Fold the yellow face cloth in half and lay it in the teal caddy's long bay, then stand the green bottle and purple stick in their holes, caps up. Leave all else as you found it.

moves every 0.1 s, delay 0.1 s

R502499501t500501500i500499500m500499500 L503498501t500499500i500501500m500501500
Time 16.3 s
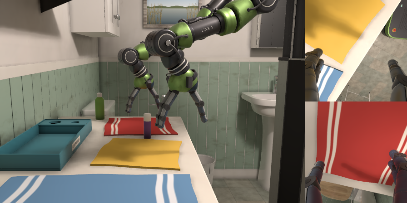C510 R491559560500600500408500462126t500425646i512574647m488574647e550472584 L522548457500600500592500538126t500575645i512426647m488426647e580457479

R502499499500496500500t500509500i500491500m500491500 L504499502500504500500t500491500i500509500m500509500
R501501496499489501500t500512500i500488500m500488500 L503501504500511501500t500488500i500512500m500512500
R502502493498480502500t500511500i500489500m500489500 L503503507501521502500t500489500i500511500m500511500
R503503491497471503500t500510499i500490499m500490499 L503506509501530503500t500489500i500511500m500511500
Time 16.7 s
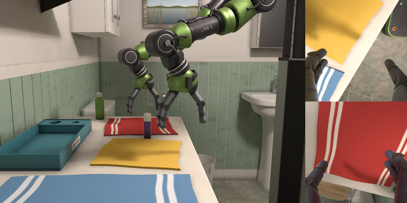C510 R491560559499600499412499453109t500436646i512562647m488562647e550472583 L522549458499600500595500530110t500564646i512437647m488437647e580457480

R505502490497465503500t500511500i500489500m500489500 L505507511501537503500t500489500i500511500m500511500
R507500489497462503500t500511500i500489500m500489500 L506507512501540503500t500489500i500511500m500511500
R510498489498461503500t500512500i500488500m500488500 L507505514501542503500t500489500i500511500m500511500
R513496489498461502500t500511500i500489500m500489500 L507503514501542503500t500489500i500511500m500511500
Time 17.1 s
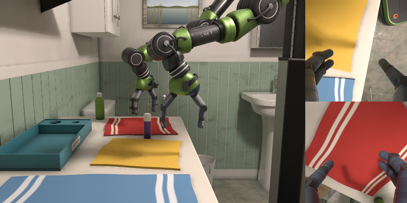C510 R492560555498600495436495424085t500448646i512550647m488550647e556477582 L523552461497600503599504489085t500552646i512449647m488449647e586467486

R516494490499461502500t500511500i500489500m500489500 L508501515501542503500t500489500i500511500m500511500
R519492491498461502500t500511500i500488500m500488500 L509499515501542502500t500489500i500511500m500511500
R521490492499461502500t500503500i500498500m500498500 L511497516501542502500t500498500i500501500m500501500
R523488492499460502500t500514498i500490499m500490499 L512494517501542501500t500491499i500507499m500507499
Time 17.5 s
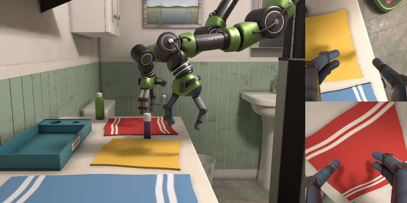C510 R497558552498600492473492404061t500460646i512538647m488538647e567484583 L525552466496600506584507447062t500540646i512461647m488461647e595477493

R525487493499460502500t500502500i500499500m500499500 L514491518500542501500t500496500i500504500m500504500
R527486493499460502500t500513498i500489499m500489499 L516489519500542501500t500495500i500505500m500505500
R528485494499461501500t500500501i500499500m500499500 L518488519500542502500t500494499i500504500m500504500
R528484495500461502500t500499500 L519488519500542502500t500484496i500512498m500512498
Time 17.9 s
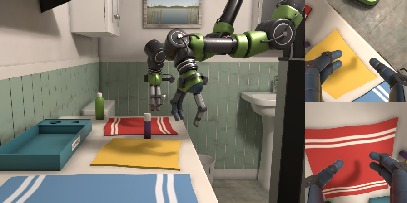C510 R505554549500600491516491402045t500469645i512532646m488532646e579491587 L529549471498600509552508415053t500535646i512465647m488465647e606486498

R528483496500461502500 L519487518499542501500t500495499i500504499m500504499
R528483496500460502500t500497500 L520487519499542501500t500504501i500499500m500499500
R528483496500460502500 L520486519499542501500
R528483496500460502500 L520486519499542502500
